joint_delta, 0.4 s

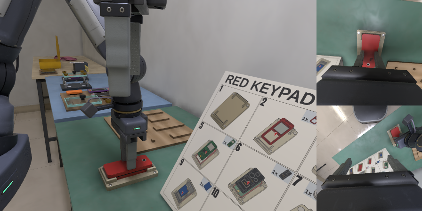R joints -43 28 -15 80 -11 83 31, 443 -43 287, 0 0 -100, 0 100 0, 110. L joints -24 36 -19 113 -15 36 49, 415 152 40, 0 0 -100, -47 88 0, 30. Torso joints 462. Base. Camera 481 -317 336, 1 95 -31, 100 0 3

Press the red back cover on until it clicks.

R501501500498500501499500 L505512500500500487499500 B500500500
